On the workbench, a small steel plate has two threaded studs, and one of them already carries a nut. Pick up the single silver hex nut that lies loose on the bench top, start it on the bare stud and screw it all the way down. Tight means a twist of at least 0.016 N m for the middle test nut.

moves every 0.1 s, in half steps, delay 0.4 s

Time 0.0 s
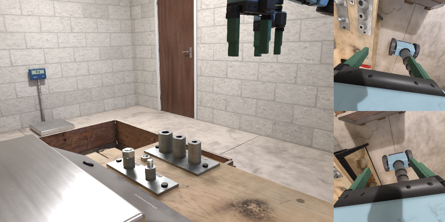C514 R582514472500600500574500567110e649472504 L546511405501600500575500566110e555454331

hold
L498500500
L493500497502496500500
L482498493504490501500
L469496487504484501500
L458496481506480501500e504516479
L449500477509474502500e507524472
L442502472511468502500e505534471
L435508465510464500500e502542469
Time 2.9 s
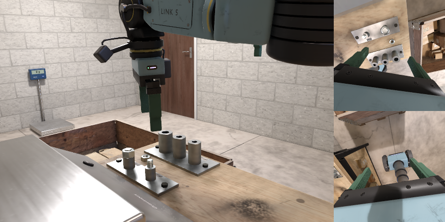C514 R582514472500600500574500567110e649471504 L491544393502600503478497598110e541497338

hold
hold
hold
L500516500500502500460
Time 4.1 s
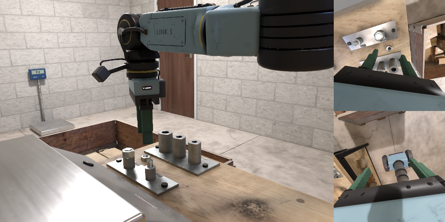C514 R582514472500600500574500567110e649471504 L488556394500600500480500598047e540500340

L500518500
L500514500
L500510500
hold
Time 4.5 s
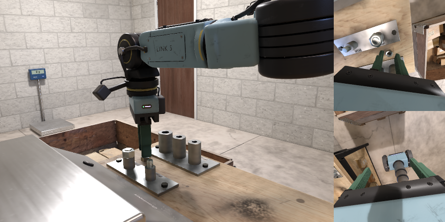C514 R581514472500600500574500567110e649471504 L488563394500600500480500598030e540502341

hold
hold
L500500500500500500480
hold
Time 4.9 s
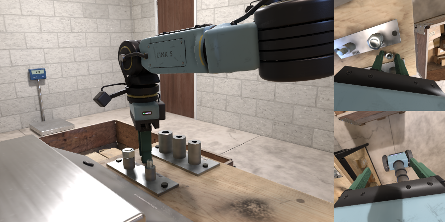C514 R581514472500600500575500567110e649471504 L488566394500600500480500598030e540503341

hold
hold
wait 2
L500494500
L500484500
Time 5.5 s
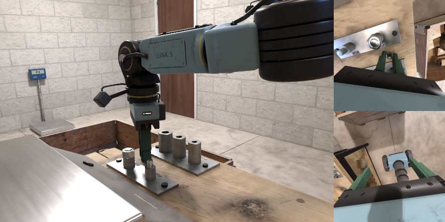C514 R582514472500600500575500567110e649471504 L488566394500600500480500598018e540503341

L500468500
L500452500
L501442496500492500500
L504442487500480500500
L505450475500458500500
L509464462500432498500
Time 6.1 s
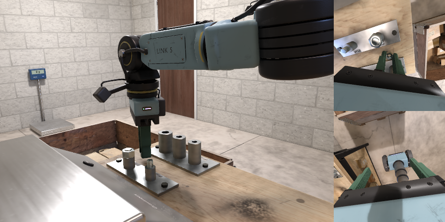C514 R581514472500600500575500567110e649471504 L488562394500600500480500598018e540502340

L511480451500414498500
L511492449500406498500
L511498447500404500500
L512500445500402500500
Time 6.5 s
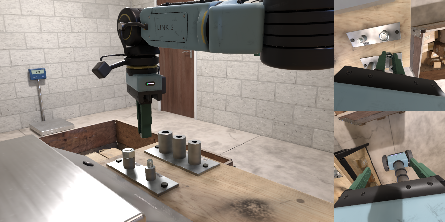C514 R582514472500600500574500567110e649471504 L489550392499600500464499593018e541499338

L512500447502404500500
L511500449502408500500
L508500458500422498500
L505500471500446498500
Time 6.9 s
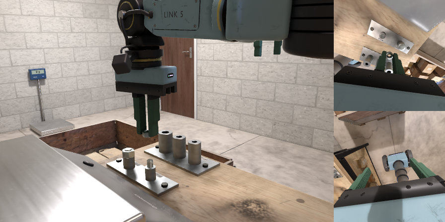C514 R581514472500600500574500567110e649471504 L491547379500600500409500542018e547494327

L503500483500470500500
L503500493500488500500
hold
hold
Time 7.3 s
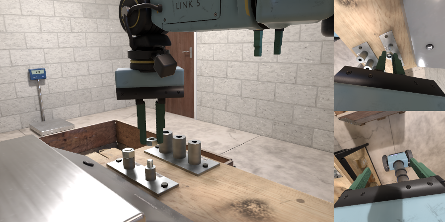C514 R582514472500600500575500567110e649471504 L493547370500600500401500486018e550491321

L498500500500500500500
L496508503
L494520509
L492528512
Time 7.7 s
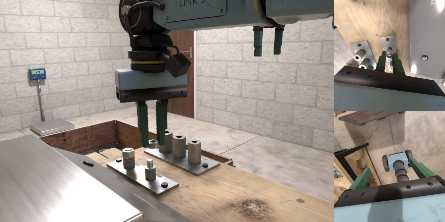C514 R582514472500600500574500567110e649471504 L494547368500600500404500472018e552490320

L492528512
L495522507
L498516502
L500510500
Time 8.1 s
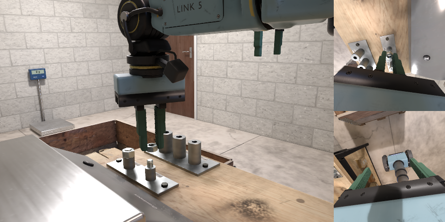C514 R582514472500600500574500567110e649471504 L493550369500600500404500472018e551491321

L500504500
hold
hold
L498502500500550500500
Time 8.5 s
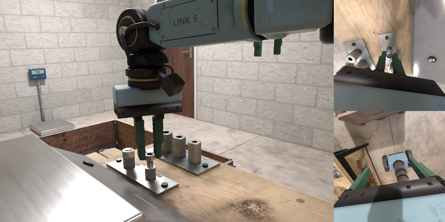C514 R582514472500600500574500567110e649471504 L492555370500600500404500472018e550492322

L498502500500600502500
L496502501498618502500
L496502501498620502500
L496502503500620502500
L494502503500618502500
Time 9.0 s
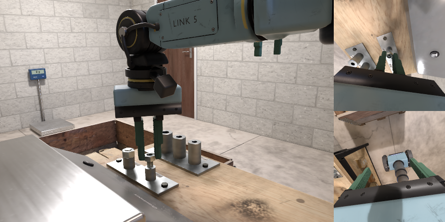C514 R582514472500600500575500567110e649471504 L492555370500600500400500497018e550493323

L495502505498620502500
L495502505498620502500
L495502505500620502500
L497502507500620502500
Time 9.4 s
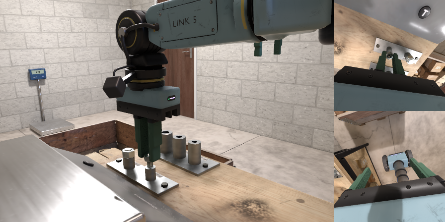C514 R582514472500600500575500567110e649471504 L492555370500600500435500576018e549493323

L497502507500620502500
L497502507500620502500
L499502506500620502500
L499502508500620502500
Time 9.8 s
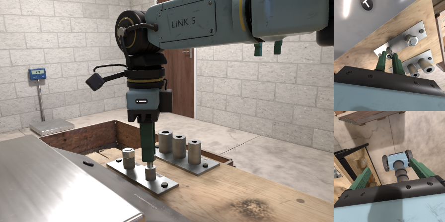C514 R582514472500600500574500567110e649471504 L492555370501600500529500596018e549493323

L499502508500620502500
L501502508502620502500
L501502506502622502500
L503502506500622502500
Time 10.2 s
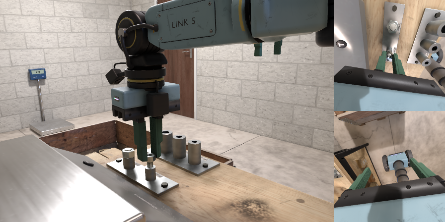C514 R582514472500600500575500567110e649471504 L492555371501600499589500547018e549493323

L503502506500620502500
L503502504502620500500
L503502504500620500500
L503502504500620502500
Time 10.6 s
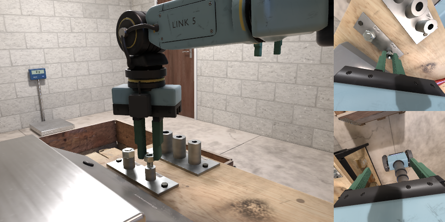C514 R582514472500600500574500567110e649471504 L492555371500600499591499459018e549493323

L502502502500622500500
L502502502500612500500
L502502502500570500500
L502502502500526500500
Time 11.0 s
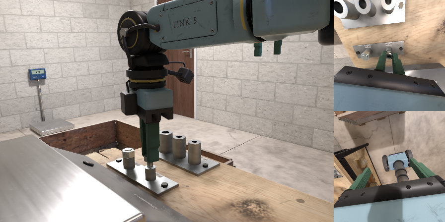C514 R582514472500600500574500567110e649471504 L492555370500600499526499403018e549493323

hold
hold
L500502502502468500510
L500502502502432498500
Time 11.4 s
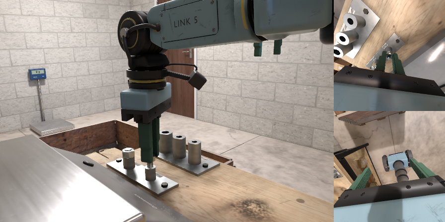C514 R581514472500600500574500567110e649471504 L492555370500600500462500407018e550492323

L498500500500404498500
L498498500500388500500
L498498500500382500500
L498498500502380500500
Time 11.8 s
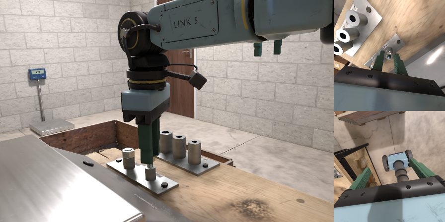C514 R582514472500600500575500567110e649471504 L492555370500600500477500403028e550492322

L498500500502380500500
L500500500502380498500
L500500500500380498500
L500500500500380498500
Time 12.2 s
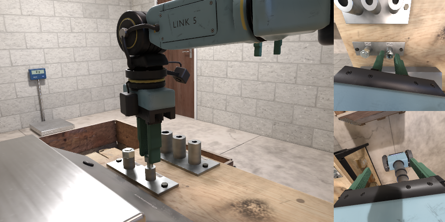C514 R582514472500600500574500567110e649471504 L492555371500600500556500417028e549493323

L500500500502380500500
L500500500502380500500
L500498500500380500500
L500500500500380498500
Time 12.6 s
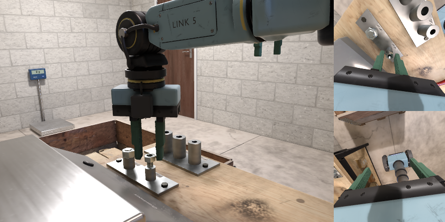C514 R582514472500600500574500567110e649471504 L492555371500600500600500492028e549493323

L500500500502380498500
L500500500502380500500
L500498500502380500500
L500498500502380500500
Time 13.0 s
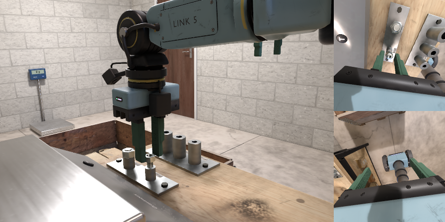C514 R582514472500600500574500567110e649471504 L492555371500600500560500580028e549493323

L500500500500380498500
L500500500500380498500
L500500500502380500500
L500500500502380500500
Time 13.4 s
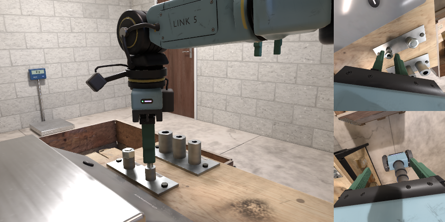C514 R582514472500600500574500567110e649471504 L492555371500600500485500599028e549493323

L500500500502380500500
L500500500500388498500
L500500500500430500500
L500500500500474500500
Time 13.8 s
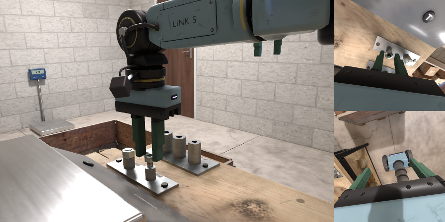C514 R581514472500600500574500567110e649471504 L492555370500600500413500550028e549493323

hold
hold
L500500500500538500485
L500500500500576500500
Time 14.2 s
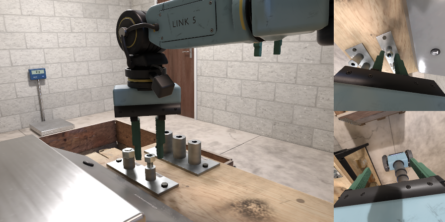C514 R581514472500600500574500567110e649471504 L492555371500600500401500488028e549493323

L500500500500600502500
L498500500500612502500
L498500500498618502500
L498500500498620502493
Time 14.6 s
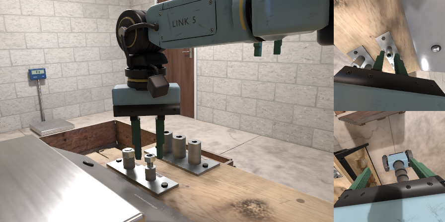C514 R582514472500600500574500567110e649471504 L492555370500600500400500506021e549493323

L498500502498620502504
L498500502500620500500
L498500502500620500500
L498500502500620502500
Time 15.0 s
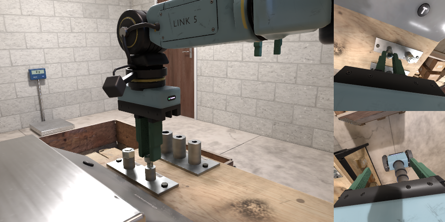C514 R582514472500600500574500567110e649471504 L492555370500600500447500585018e549492323

L498502502500620502500
L498502502500620502500
L498502502498620502500
L498502502498620502500
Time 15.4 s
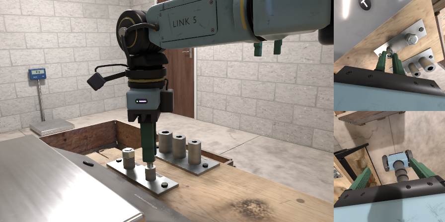C514 R582514472500600500574500567110e649471504 L492555370500600500522500598018e549493323

L498502502500620502500
L498502502500620502500
L498502502500620502500
L498502502498620502500
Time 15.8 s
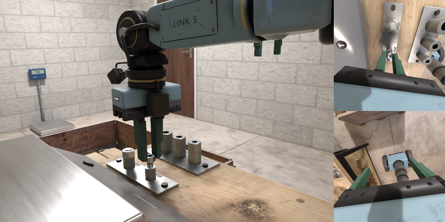C514 R582514472500600500574500567110e649471504 L492555370500600500590500544018e549493323

L500502502498620502500
L500502502500622502500
L500502502500620500500
L500502502500620500500
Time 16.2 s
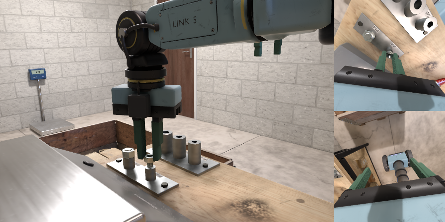C514 R582514472500600500575500567110e649471504 L492555370500600500590500457018e549493323

L500502502500620502500
L500502502500612502500
L500502502500570500500
L500502502500526500500
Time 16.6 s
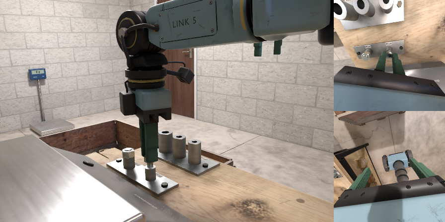C514 R582514472500600500575500567110e649471504 L492555370500600500522500403018e549493323

hold
hold
L500502502500466500510
L500502502500430500500
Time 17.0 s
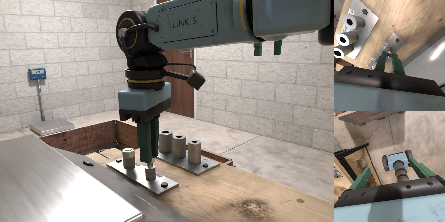C514 R582514472500600500574500567110e649471504 L492555370500600500459500409018e549493323

L500502502502404500500
L498500500502388500500
L500498498500382498500
L500500498500380498500
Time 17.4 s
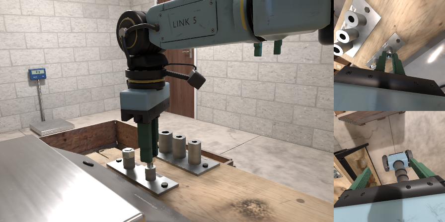C514 R582514472500600500574500567110e649471504 L492555370500600500473500404025e549493323

L500500500502380500500
L500500500502380500500
L500500500502380498500
L500500500500380498500
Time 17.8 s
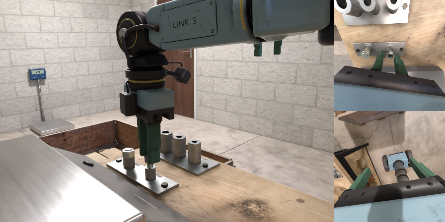C514 R582514472500600500574500567110e649471504 L492555371500600500553500415028e549493323

L500500500500380498500
L500500500502380500500
L500500500502380500500
L500500500500380500500
